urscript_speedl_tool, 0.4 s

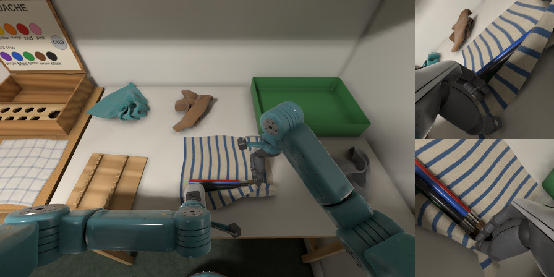R 145 533 261, 1 79 -62, -1 62 79, 0, tips 15 45 122, 19 55 125, 4 52 124. L -28 581 205, 0 100 2, 15 2 -99, 42, tips 14 -19 124, 21 -75 125, 4 -75 125. Base. Head 0 52. Camera 597, 0 78 62, 100 0 0

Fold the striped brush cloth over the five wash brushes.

speedl(in_tool([0.000, -0.001, 0.001, 0.00, 0.00, 0.00]), a=5) # right
rq_move(255) # right
set_thumb([0.000, 0.000, 0.000]) # right
set_index([0.000, 0.000, 0.000]) # right
set_middle([0.000, 0.000, 0.000]) # right
speedl(in_tool([0.000, 0.000, 0.000, 0.00, 0.00, 0.00]), a=5) # left
rq_move(187) # left
set_thumb([0.000, -0.026, -0.005]) # left
set_index([0.000, 0.015, -0.003]) # left
set_middle([0.000, 0.007, -0.003]) # left
set_base([0.000, 0.000, 0.000])
set_head([0.00, 0.00])
